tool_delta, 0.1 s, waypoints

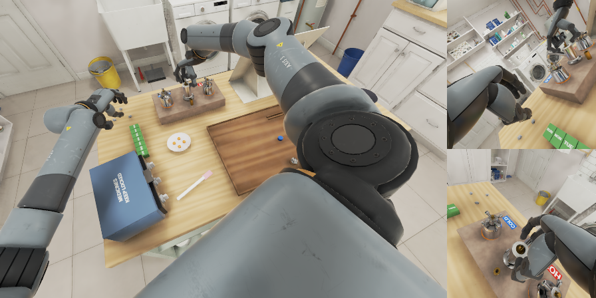R -165 513 682, -10 96 -27, -76 11 64, 24, tips 17 19 108, 26 74 109, 6 45 69, -13 41 62. L -389 485 510, 4 89 46, -8 47 -88, 32, tips 17 -23 124, 26 -71 125, 6 -71 124, -15 -71 121. Base. Head -40 57. Camera 633, 0 83 55, 100 0 0

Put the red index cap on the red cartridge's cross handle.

R500500500499500500500t500500500i500500500m500499504r500499504 L500500500501500500501t500500500i500500500m500500500r500500500 B500500500 E502498
